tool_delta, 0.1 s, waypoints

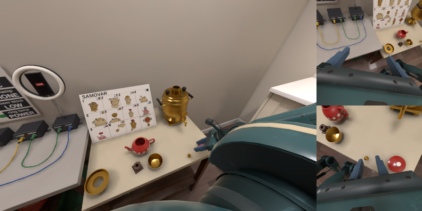R 203 483 316, -50 83 25, 52 6 85, 36. L -491 254 21, 11 70 71, 99 0 -16, 110. Base. Camera 570, 0 58 81, 100 0 0

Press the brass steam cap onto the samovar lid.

R486489507506500485500 L500500500 B500500500
